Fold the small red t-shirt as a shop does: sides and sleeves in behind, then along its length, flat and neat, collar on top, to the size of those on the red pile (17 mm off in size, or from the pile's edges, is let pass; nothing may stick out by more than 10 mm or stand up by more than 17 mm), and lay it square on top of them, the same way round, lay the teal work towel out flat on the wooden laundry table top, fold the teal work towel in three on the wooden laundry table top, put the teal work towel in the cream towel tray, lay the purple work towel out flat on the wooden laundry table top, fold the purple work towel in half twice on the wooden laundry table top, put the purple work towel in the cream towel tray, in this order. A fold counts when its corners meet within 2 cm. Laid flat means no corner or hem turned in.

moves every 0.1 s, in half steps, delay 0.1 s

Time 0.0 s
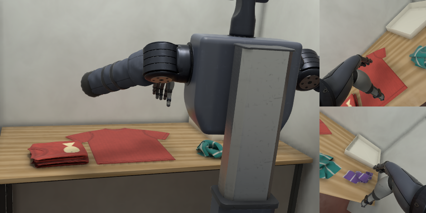C514 R634588658500600500484500599096t515488623i521606624m504606625r487607622l472604602e690554574 L513592639500600500516500401096t515512623i521394624m504394625r487393622l472396602e447568580

hold
R498500499
R493502496499500504500
R484504491495500509500
R475508487492500512500
R463510482489500518500e499500502
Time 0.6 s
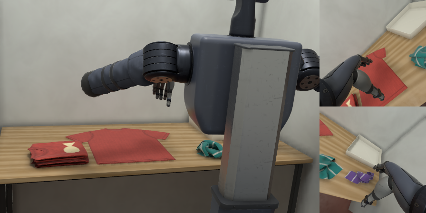C514 R631589657496600498484502599096t515488623i521606624m504606625r487607622l472604602e689555574 L513592639500600500516500401096t515512623i521394624m504394625r487393622l472396602e447568580

R452512477487500525500e499498502
R444512470483500531500
R436512462478502534500e500504500
R429508456473504538500e499500502
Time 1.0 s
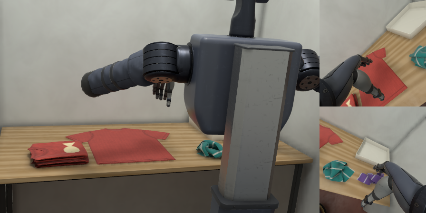C514 R620591650477596487483509598096t515488623i521606624m504606625r487607622l472604602e689556574 L513592639500600500516500401096t515512623i521394624m504394625r487393622l472396602e447568580

R424502450468506543500e500502500
R420496445465506546500e498504501
R417490440458508549500e497504503
R417482438451512549500e496504505
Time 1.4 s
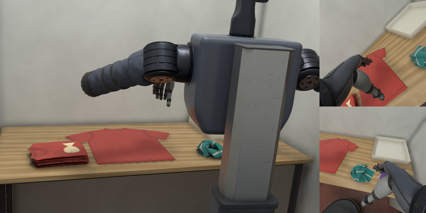C514 R602591638447578467482528594096t515488623i521606624m504606625r487607622l472604602e689556575 L513592639500600500516500401096t515512623i521394624m504394625r487393622l472396602e447568580

R419472439445514551500e497508503
R421464441438516552500e496506505
R428458445433520550500e497504503
R435450451425522548500e497504503
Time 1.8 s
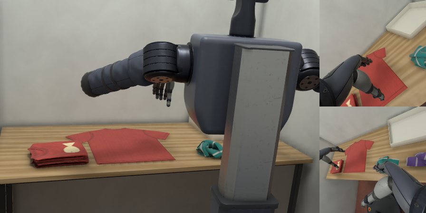C514 R585584626423541451476553581096t515488623i521606624m504606625r487607622l472604602e688557575 L513592639500600500516500401096t515512623i521394624m504394625r487393622l472396602e447568580

R443446460419522546500e497506503
R452446472413522545500e496506505
R459450485408522541500e496508505
R466456495403524538500e497506503
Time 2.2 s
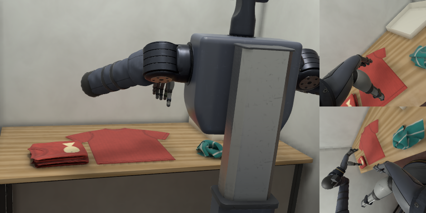C514 R572571618411482459463582544096t515488623i521606624m504606625r487607622l472604602e688558576 L513592639500600500516500401096t515512623i521394624m504394625r487393622l472396602e447568580

R473462509399524535500e495508505
R475470524396526532500e494510509
R476478541393528529500e490512514
R477490556387532527500e487514519
